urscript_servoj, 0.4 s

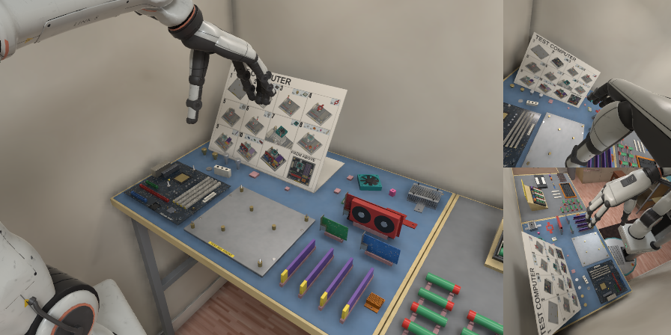R joints -25 -16 105 -36 68 11, 511 168 332, 0 0 -100, 100 0 0, 136, tips 21 -15 175, 30 149 177, 6 149 178, -18 150 173, -40 147 146. Torso joints 406. Base. Camera 108 -465 667, 49 67 -56, 79 -61 -4
servoj([-0.4300, -0.2786, 1.8315, -0.6251, 1.1868, 0.1879])
rq_move(0)
set_thumb([0.021, -0.015, 0.175])
set_index([0.030, 0.149, 0.177])
set_middle([0.006, 0.149, 0.178])
set_ring([-0.018, 0.150, 0.173])
set_little([-0.040, 0.147, 0.146])
set_torso([0.406])
set_base([0.000, 0.000, 0.0000])

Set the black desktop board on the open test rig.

servoj([-0.4295, -0.2774, 1.8319, -0.6248, 1.1835, 0.1900])
set_index([0.030, 0.148, 0.177])
set_base([-0.058, -0.012, -0.0001])
